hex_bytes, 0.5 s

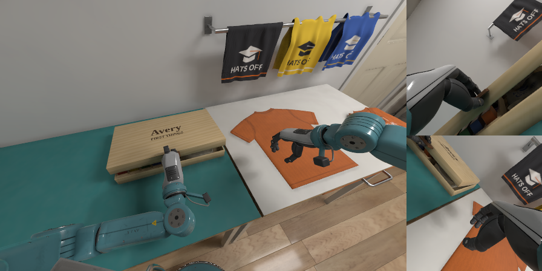R 271 430 317, 0 100 1, -48 -1 88, 37, tips 15 21 124, 21 73 125, 4 73 125. L -111 439 319, -26 56 78, 17 83 -54, 7, tips 15 -31 125, 21 -52 125, 4 -53 125. Base. Head 10 47. Camera 1327, 0 73 69, 100 0 0

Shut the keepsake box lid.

8008008008008008009D580080080080080080080080080080484A81781B80D7EEFFF800800800800800800800800800800800800800800
